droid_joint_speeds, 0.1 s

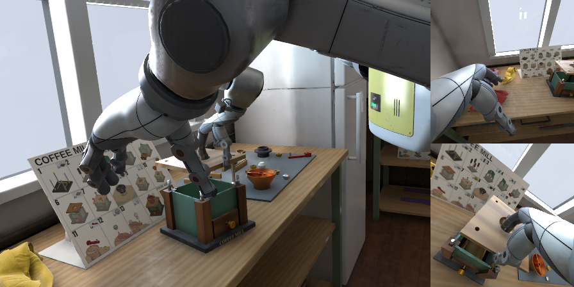R joints 103 45 -103 116 -108 89 -41, 521 -138 198, 0 -1 -100, 70 -71 0, 55, tips 13 15 134, 26 87 136, 8 87 135, -11 46 60. L joints 22 80 0 105 110 -67 12, 583 419 342, -9 -50 -86, -94 33 -10, 104, tips 9 10 133, 25 -112 135, 6 -113 135, -11 -113 131. Torso joints 752. Base. Camera 514 845 473, 0 -97 -23, -100 2 -8

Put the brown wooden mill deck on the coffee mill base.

[-0.11, -0.33, 0.02, -0.22, 0.01, 0.07, 0.17, 0.61, 0.000, 0.000, 0.000, 0.000, 0.000, 0.000, 0.000, 0.000, 0.000, 0.000, 0.000, 0.000, 0.01, 0.01, -0.01, 0.02, -0.01, 0.01, 0.03, 0.00, 0.000, 0.000, 0.000, 0.000, 0.000, 0.000, 0.000, 0.000, 0.000, 0.000, 0.000, 0.000, 0.000, 0.000, 0.000, 0.00]
